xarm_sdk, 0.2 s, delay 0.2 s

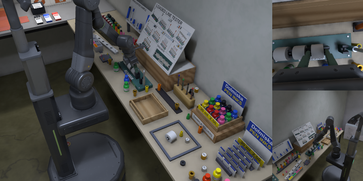R 435 70 81, 26 0 -96, 0 -100 0, 46. Base. Camera -170 -1174 1088, 33 68 -65, 89 -45 -1
arm.set_servo_cartesian([434.8, 70.0, 80.6, -179.8, -15.2, -0.1])
arm.set_gripper_position(358)
base.move(0.0, 0.0, 0.0)

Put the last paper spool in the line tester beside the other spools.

arm.set_servo_cartesian([432.8, 65.6, 92.8, -179.8, -15.3, 0.0])
arm.set_gripper_position(404)
base.move(0.0, 0.1, 0.0)
